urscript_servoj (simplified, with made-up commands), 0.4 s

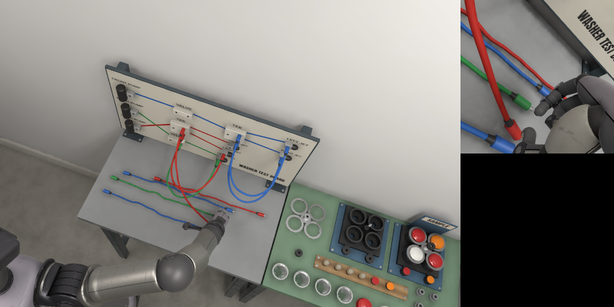R joints 162 59 -40 101 -22 3 -24, 383 -497 40, -1 5 -100, 92 -38 -3, 9, tips 14 24 90, 15 55 91, 5 37 62, -8 34 55. Torso joints 845. Base. Camera -23 -455 1443, 45 -3 -89, 15 -98 11
servoj([2.8259, 1.0215, -0.6915, 1.7678, -0.3821, 0.0446, -0.4113])
rq_move(226)
set_thumb([0.014, 0.024, 0.090])
set_index([0.015, 0.055, 0.091])
set_middle([0.005, 0.037, 0.062])
set_ring([-0.008, 0.034, 0.055])
set_torso([0.845])
set_base([0.000, 0.000, 0.0000])

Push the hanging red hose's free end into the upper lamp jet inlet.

servoj([2.8776, 1.1854, -0.6585, 1.6864, -0.4970, -0.0819, -0.5189])
rq_move(236)
set_thumb([0.014, 0.025, 0.090])
set_index([0.014, 0.054, 0.091])
set_base([0.000, 0.000, 0.0001])
